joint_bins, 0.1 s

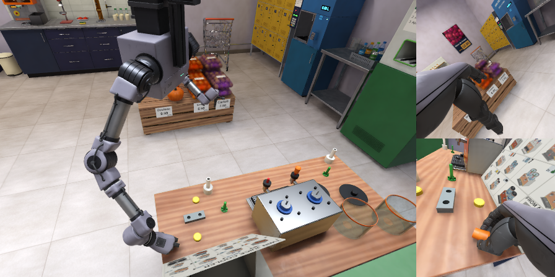R joints -21 38 68 101 -36 -58, 244 -453 21, -5 34 -94, 99 12 -1, 22, tips 15 27 124, 22 63 126, 5 65 125, -11 40 64, -27 38 58. L joints -49 35 109 -25 -92 130, 99 580 213, -9 37 -93, 20 -90 -38, 96, tips 15 12 123, 26 -105 124, 5 -106 125, -16 -106 122, -40 -102 103. Torso joints 607. Base. Camera 543 -819 1038, -26 72 -64, 93 36 3

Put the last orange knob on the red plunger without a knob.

127 128 129 128 128 129 18 128 128 128 128 127 128 128 127 128 128 128 127 128 128 128 128 128 128 128 128 128 255 128 128 128 128 128 128 128 128 128 128 128 128 128 128 128 128 128 128 128
